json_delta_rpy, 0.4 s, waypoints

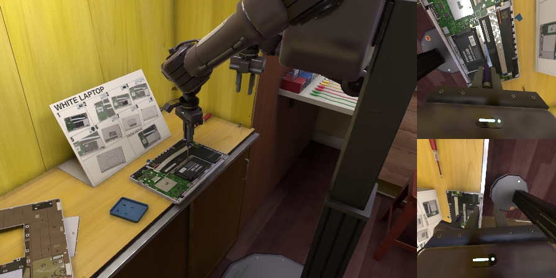R 322 -172 1047, 0 -1 -100, -99 -16 0, 32. L 456 -25 876, 0 -1 -100, 92 -40 0, 15. Base. Camera -99 800 1501, 42 -73 -54, -85 -52 5

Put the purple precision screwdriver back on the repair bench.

{"right": {"position": {"x": 0.0, "y": 0.0, "z": 0.1}, "rotation": {"roll": -0.1, "pitch": 0.0, "yaw": 0.0}}, "left": {"position": {"x": 0.7, "y": 0.5, "z": 7.6}, "rotation": {"roll": 0.3, "pitch": 0.2, "yaw": 25.6}, "grip": 0.00}, "base": {"forward": -0.1, "left": 0.0, "turn_left": 0.0}}
